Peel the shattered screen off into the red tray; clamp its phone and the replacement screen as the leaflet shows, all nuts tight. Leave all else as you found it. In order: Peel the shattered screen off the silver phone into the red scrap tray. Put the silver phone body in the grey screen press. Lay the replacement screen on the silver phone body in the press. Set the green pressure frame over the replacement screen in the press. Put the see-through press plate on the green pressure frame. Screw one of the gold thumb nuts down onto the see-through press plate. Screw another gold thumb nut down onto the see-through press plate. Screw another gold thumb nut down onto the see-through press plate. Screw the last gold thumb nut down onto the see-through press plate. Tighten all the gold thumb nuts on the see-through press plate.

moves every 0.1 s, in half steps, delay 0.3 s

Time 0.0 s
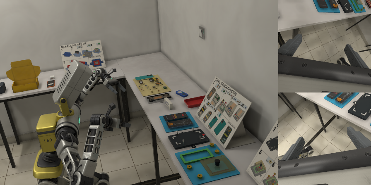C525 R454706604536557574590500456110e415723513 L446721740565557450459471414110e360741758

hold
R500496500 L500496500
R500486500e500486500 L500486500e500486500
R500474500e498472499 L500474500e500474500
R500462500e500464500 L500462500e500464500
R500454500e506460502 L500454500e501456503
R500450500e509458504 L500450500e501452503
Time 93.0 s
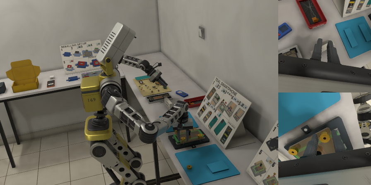C525 R540751618500600500400500503036e492698563 L528722749566570473463500407014e431673801

R461502501
R464502515
R478500528
R489500539
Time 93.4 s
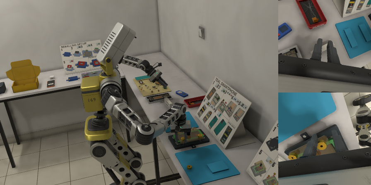C525 R534751613501600500400501504036e487697558 L528722749566570473463500407014e431673801

R502500544
R510500541
R522500531e527504524
R534500518
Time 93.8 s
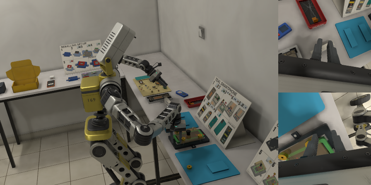C525 R530752620500600500400500504035e489699561 L528722749566570473463500407014e431673801

R540500501
R538500487
R525500471
R512500460
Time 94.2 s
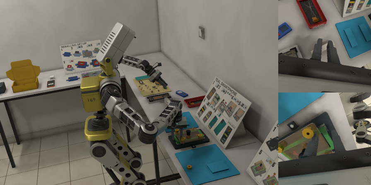C525 R534752624499600500400499503035e494699565 L528722750566570473463500407014e431673801

R499498454
R492498460
R479500472
R467500485
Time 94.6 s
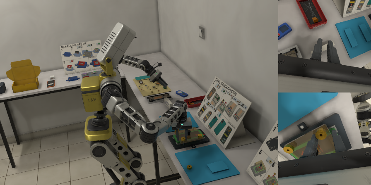C525 R538752619500600501400500503037e491698562 L528722749566570473463500407014e431673801

R461500501
R464500515
R478500528
R491500539
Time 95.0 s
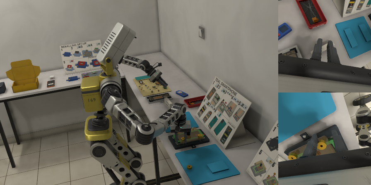C525 R534752613501600500400501504036e487696558 L528722749566570473462500407014e431673801

R502500542
R510500539
R520500530
R534500518
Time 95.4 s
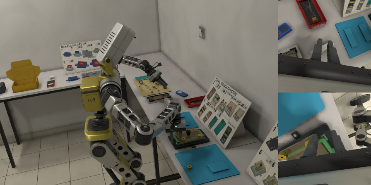C525 R530752619500600500400500504035e489698561 L528722749566570473463500407014e431673801

R540500501
R538500485
R525500471
R512498460
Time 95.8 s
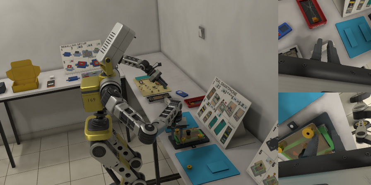C525 R535752624499600501400499503035e493700565 L528722750566570473463500407014e431673801

R499498454
R492498460
R479500472
R467500485
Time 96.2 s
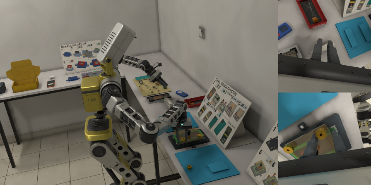C525 R538752619500600501400500503037e491698563 L528722749566570473463500407014e431673801

R459500501
R464500515
R478500528
R491500539
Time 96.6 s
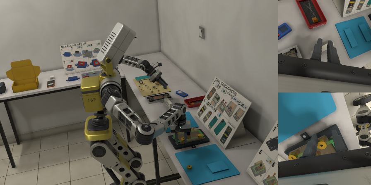C525 R534752613501600500400501504036e487697558 L528722749566570473462500407014e431673801

R502500544
R510500539
R521500528
R534500518
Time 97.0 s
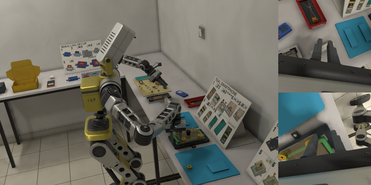C525 R530752620500600500400500504035e489699561 L528722749566570473463500407014e431673801

R540500501
R538500487e509490504
R526498472
R512498460
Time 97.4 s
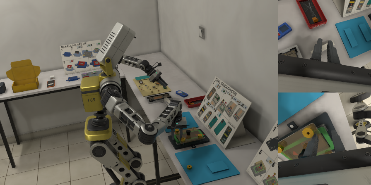C525 R534752624499600500400499503035e493700565 L528722750566570473463500407014e431673801

R501498470
R498498488
hold
hold
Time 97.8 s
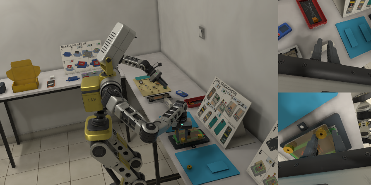C525 R538752619500600501400500503037e492698563 L528722749566570473463500407014e431673801

R494500483
R490500470
R479500472
R469498481
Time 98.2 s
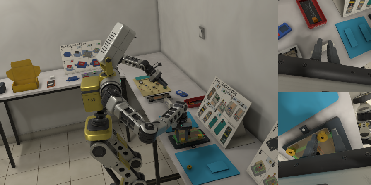C525 R538751619500600501400500503037e491698562 L528722749566570473463500407014e431673801

R473478491
R486458492
R502458479
R505470465
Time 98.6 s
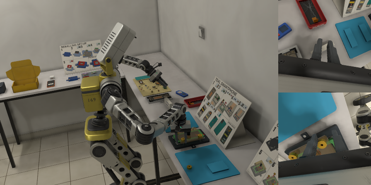C525 R534750613500600500400500504036e487695558 L528722749566570473463500407014e431673801

R508484438
R511494414
R514498402
R514500402
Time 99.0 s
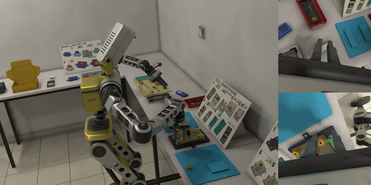C525 R534743607500600500400500503036e483691554 L528722749566570473463500407014e431673801

R513502404
R513500408
R510504422
R508512438
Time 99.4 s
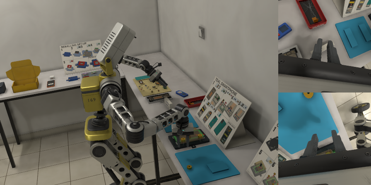C525 R537743586500600500400500503036e475686549 L528722749566570473463500407014e431673801

R505520461
R503522482
R500516494
hold
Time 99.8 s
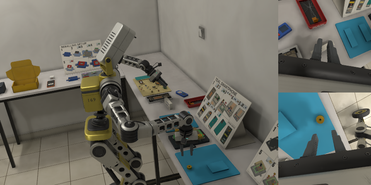C525 R539744571500600500400500503036e471684547 L528722749566570473463500407014e431673801

hold
hold
R503516493
R505532487
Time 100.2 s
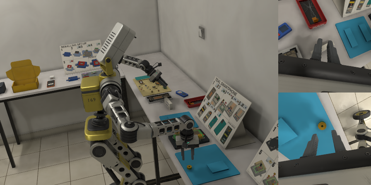C525 R539747569500600500400500503036e471685547 L528722749566570473463500407014e431673801

R505542487
R504540491498502499500
R503536497
R500530500
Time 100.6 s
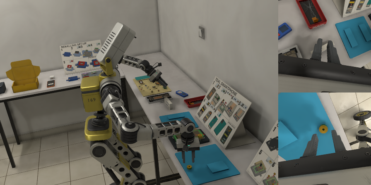C525 R540753567500600500400500504036e472686548 L528722749566570473463500407014e431673801

R500522500
R500512500
R500506500
hold
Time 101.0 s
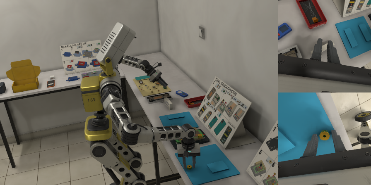C525 R540759567500600499400500504036e473688548 L528722749566570473463500407014e431673801

hold
hold
R500500500500500500483
hold
R500500500
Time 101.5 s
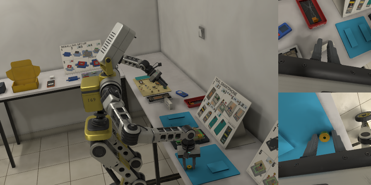C525 R540760567500600499400500504036e473689548 L528722749566570473463500407014e431673801

hold
R500500500500500500493
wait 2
R500474500
R501446503500498500500
R504418512500490500500
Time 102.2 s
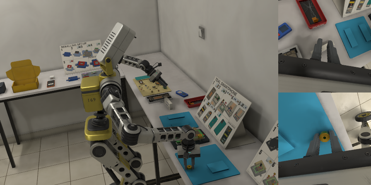C525 R540760567500600499400500504025e473689548 L528722749566570473463500407014e431673801

R506410528502476501500
R514436562502448501500
R520472594500422500500e549514524
R525492609500410500500e560520533
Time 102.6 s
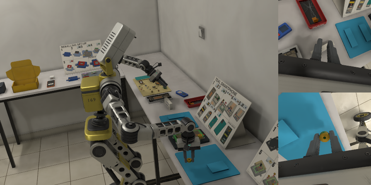C525 R541745570501600500400501495025e473685548 L528722749566570473463500407014e431673801

R524498611500406500500
R522500610500406500500
R524500611500406500500
R524500611501406498500
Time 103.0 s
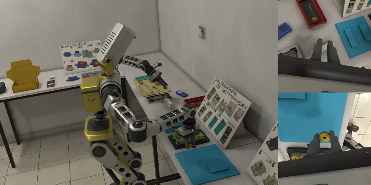C525 R546741592500600500423500437025e484689554 L528722749566570473463500407014e431673801

R524500611501406498500
R525500609500408500500
R525500609500408500500
R523500609501408498500
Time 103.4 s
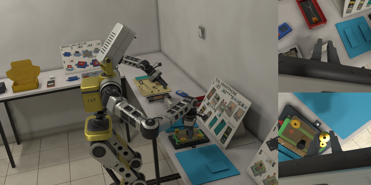C525 R551741616500600500483500401025e499693567 L528722749566570473463500407014e431673801

R522502606501410498500
R519510592500422500500
R516520573500438500500
R509526542503462499500
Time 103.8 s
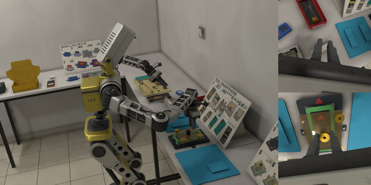C525 R557741639500600500550500413025e510693585 L528722749566570474463500407014e431673801

R504530517503484499500
R501522503
R500508500500500500500
hold
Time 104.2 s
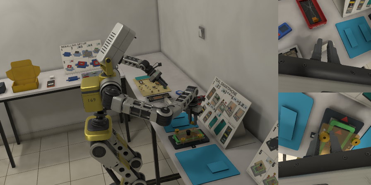C525 R559746650500600500574500433025e514695593 L528722749566570473463500407014e431673801

hold
R500500500
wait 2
R500506500
R500512500500508500500
R500512500500548500500
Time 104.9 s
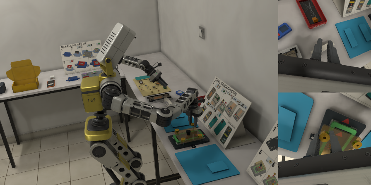C525 R559747650500600500574500433025e514695594 L528722749566570473463500407014e431673801

R500508500500592500500
R500504500500612500500
R500504500500614500500
R500504500500614500500
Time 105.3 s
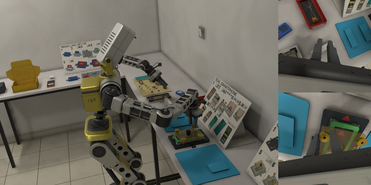C525 R559750650500600501546500411025e513697594 L528722749566570473463500407014e431673801

R500504500500616500500
R500504500499616502500
R500502500499616502500
R500500500500616500500
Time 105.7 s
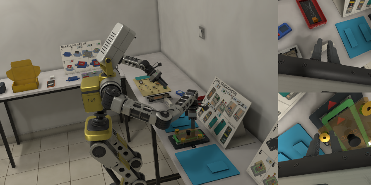C525 R559750650501600500462501407025e512700595 L528722749566570473463500407014e431673801

R500500500500616500500
R500500500500616500500
R500500500500608500500
R500500500500568500500
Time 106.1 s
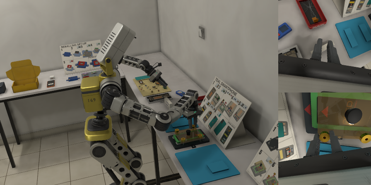C525 R559751650500600500405500469025e511704596 L528722749566570473463500407014e431673801

R500500500500526500500
hold
hold
R500500500500500500511
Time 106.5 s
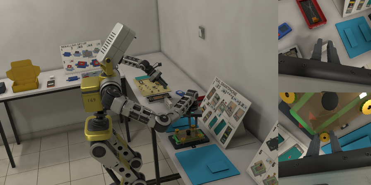C525 R559751650500600500402500521025e511706597 L528722749566570473463500407014e431673801

hold
hold
hold
hold
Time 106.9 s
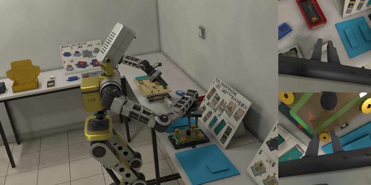C525 R559751650500600500402500521036e511706597 L528722749566570473463500407014e431673801

hold
R488504487
R477506476
R470504477
R465502490
R460502508
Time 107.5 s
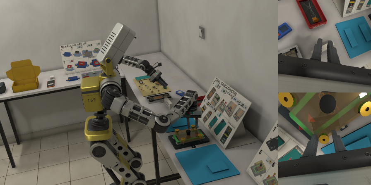C525 R556751647501600500402501521038e509707594 L528722749566570473463500407014e431673801

R466502521
R483500532
R496500542
R508500544
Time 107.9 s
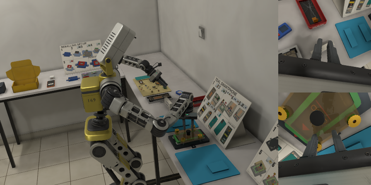C525 R550751647501600499402501522037e507709590 L528722749566570473463500407014e431673801

R517500537
R526500526
R537500511
R540500492
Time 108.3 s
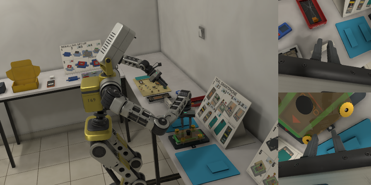C525 R550751655500600500402500521035e509709597 L528722749566570473463500407014e431673801

R534500479
R520500467
R505500457
R492500456
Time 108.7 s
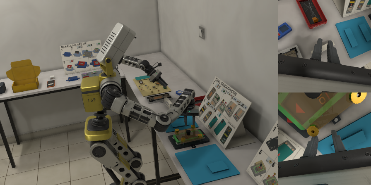C525 R557752656500600501402500520036e511707600 L528722750566570473463500407014e431673801

R485500464
R475500477
R465500490
R462500508
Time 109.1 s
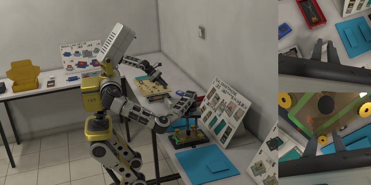C525 R557751647501600500402501521038e509707594 L528722749566570473462500407014e431673801

R468500520
R484500530
R497500540
R508500544
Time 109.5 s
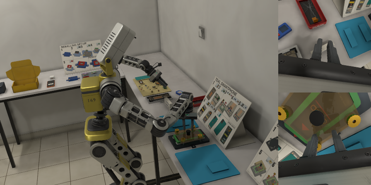C525 R550752647501600499402501522037e507709590 L528722749566570473463500407014e431673801

R517500539
R526500526
R537500511
R540500492
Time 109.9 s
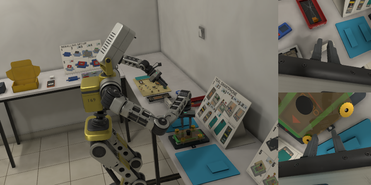C525 R550752655500600500402500521035e509709597 L528722749566570473463500407014e431673801

R534500479
R520500467
R507500455
R493498454
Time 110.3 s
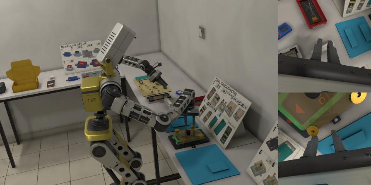C525 R556752656500600501402500520036e511707600 L528722750566570473463500407014e431673801

R485498464
R475500477
R465500490
R462500508
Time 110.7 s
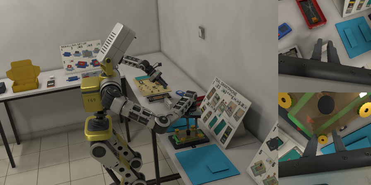C525 R557751647501600500402501521038e509707594 L528722749566570473462500407014e431673801

R468500521
R484500530
R497500540
R508500544
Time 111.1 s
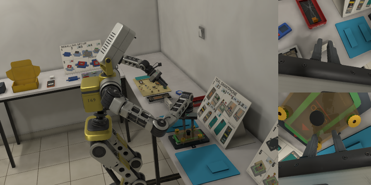C525 R550751647501600499402501522036e507709590 L528722749566570473463500407014e431673801

R517500537
R527500524
R537500511
R540500492
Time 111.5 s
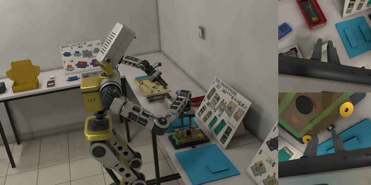C525 R550752656499600500402500521035e509709597 L528722749566570473463500407014e431673801

R534500479
R520500467
R509500456
R505500457
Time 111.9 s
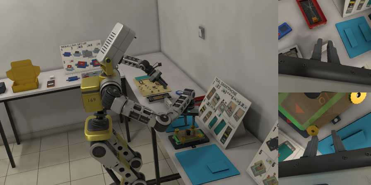C525 R556752656499600501402499520035e511707600 L528722750566570473463500407014e431673801

R504500458 L500498496
hold
R501500461
hold
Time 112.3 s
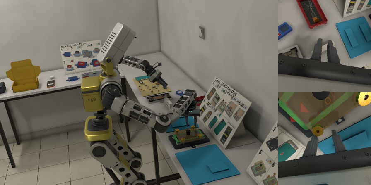C525 R557751655501600504402500518037e510707598 L528723750566570473463500407014e431673801

hold
R502500484
R504496500
R504478501 L498498499
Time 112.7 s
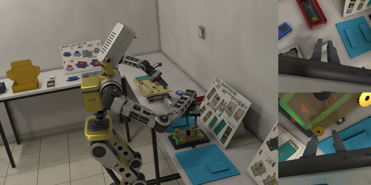C525 R557751655501600505402500517037e510707598 L528723750566570473463500407014e431674801

R502460501496496500500
R501458503498454499500
R499476502498408499500 L499500502
R490484494498388499500
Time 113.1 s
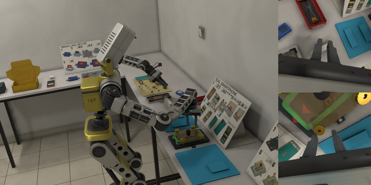C525 R558747655500600501402500519036e512705600 L528722749566570473462500407014e431673801

R478486489500386500500
R468490483500386500500 L499500497
R461496480500384500500
R455498478500384500500 L501500498
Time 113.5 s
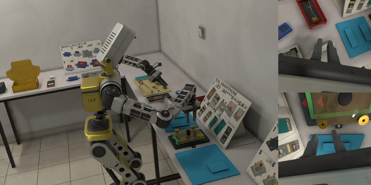C525 R555743654500600500416500445036e513700597 L528722750566570473463500407014e431673801

R454500479499384502500
R456500480499384502500
R460500482500384500500
R462502482500384500500
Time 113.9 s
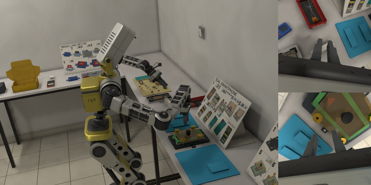C525 R545742649500600500499500400036e511698588 L528722749566570473463500407014e431673801

R464506483500384500500
R471510486499384502500
R477516488499384502500
R484522491500384500500
